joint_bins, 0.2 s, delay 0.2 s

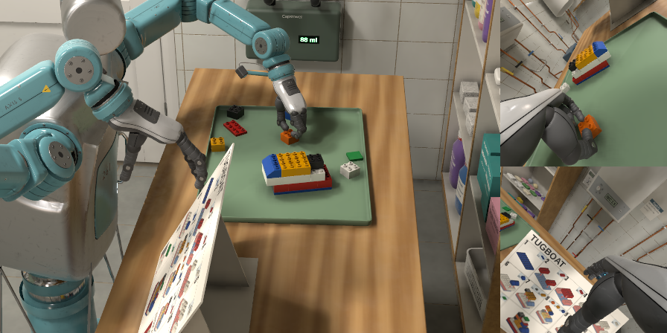R joints 52 124 5 113 123 -81 22, 370 -392 320, 0 0 -100, 100 0 0, 96, tips 15 -12 123, 21 106 124, 4 106 125. L joints 121 66 -113 108 103 -44 -14, 539 254 19, 0 0 -100, -63 78 0, 8, tips 18 -30 106, 18 -62 107, 6 -44 69. Torso joints 170. Base. Camera 620 -1457 1036, -9 84 -54, 100 10 -1

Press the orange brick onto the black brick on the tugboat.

128 128 128 128 128 128 128 255 128 128 128 128 128 128 128 128 128 130 126 131 127 131 124 127 12 128 128 128 128 128 128 128 128 128 128 128 128 128
